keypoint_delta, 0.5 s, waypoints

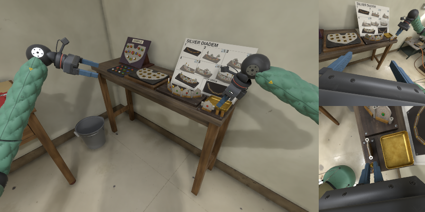R 281 378 557, -29 93 24, 64 0 77, 11. L -300 255 661, 87 39 29, 29 4 -95, 110. Camera 449, 0 57 82, 100 0 0

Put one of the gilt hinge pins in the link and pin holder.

R500514500504500504498500497 L500500500
